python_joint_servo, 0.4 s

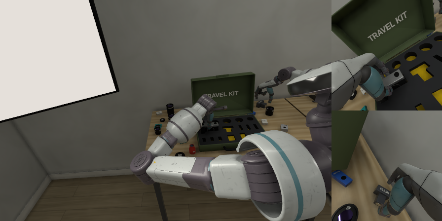R joints 103 51 -66 77 81 -58 -7, 913 -353 870, 1 2 -100, 88 48 1, 54, tips 21 7 153, 21 108 155, 8 54 93. L joints 88 50 -53 122 48 -83 50, 705 157 892, 1 -3 -100, -98 18 -1, 28, tips 21 -33 153, 33 -82 155, 9 -82 154. Torso joints 347. Base. Camera -223 477 1601, 86 -6 -51, -15 -98 -14
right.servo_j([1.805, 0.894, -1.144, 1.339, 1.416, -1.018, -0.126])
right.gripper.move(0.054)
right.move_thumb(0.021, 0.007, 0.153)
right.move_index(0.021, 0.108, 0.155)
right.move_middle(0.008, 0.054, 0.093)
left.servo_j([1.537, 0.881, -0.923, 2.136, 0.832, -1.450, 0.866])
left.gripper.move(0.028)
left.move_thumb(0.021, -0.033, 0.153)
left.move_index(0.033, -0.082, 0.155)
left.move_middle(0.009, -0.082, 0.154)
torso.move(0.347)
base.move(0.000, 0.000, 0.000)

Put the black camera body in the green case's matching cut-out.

right.move_index(0.021, 0.109, 0.154)
right.move_middle(0.008, 0.055, 0.092)
left.servo_j([1.535, 0.886, -0.938, 2.136, 0.823, -1.434, 0.874])
left.gripper.move(0.013)
left.move_thumb(0.024, -0.061, 0.144)
left.move_index(0.032, -0.067, 0.150)
left.move_middle(0.008, -0.069, 0.149)
